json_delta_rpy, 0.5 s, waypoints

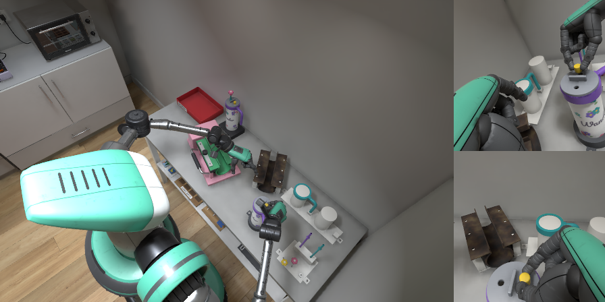R 471 -166 239, 12 60 -79, 98 -20 0, 3, tips 15 34 124, 16 59 126, 7 45 63, -10 43 56, -22 42 51. L 497 1 273, -6 -33 -94, -60 77 -23, 62, tips 15 6 124, 15 -99 125, 6 -43 74, -10 -40 66, -21 -39 60. Base. Camera 33 -390 1265, 39 43 -81, 75 -66 1

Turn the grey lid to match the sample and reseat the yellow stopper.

{"right": {"position": {"x": -0.3, "y": 0.1, "z": -12.8}, "grip": 0.00, "thumb": {"thumb_x": 0.6, "thumb_y": 7.7, "thumb_z": -1.7}, "index": {"index_x": 1.1, "index_y": -7.8, "index_z": -2.4}, "middle": {"middle_x": -0.1, "middle_y": -0.8, "middle_z": 0.7}, "ring": {"ring_x": -0.1, "ring_y": 0.2, "ring_z": -0.4}, "little": {"little_x": 0.4, "little_y": 0.0, "little_z": 0.1}}, "left": {"position": {"x": 0.1, "y": -0.2, "z": -0.2}, "rotation": {"roll": 0.1, "pitch": 0.5, "yaw": -0.3}, "grip": 0.66, "thumb": {"thumb_x": 0.0, "thumb_y": 0.5, "thumb_z": 0.0}, "index": {"index_x": 0.4, "index_y": -0.2, "index_z": 0.2}, "middle": {"middle_x": 0.0, "middle_y": 0.0, "middle_z": 0.1}, "ring": {"ring_x": 0.0, "ring_y": 0.0, "ring_z": -0.3}, "little": {"little_x": 0.2, "little_y": 0.0, "little_z": 0.1}}, "base": {"forward": -0.2, "left": 0.3, "turn_left": 0.0}}
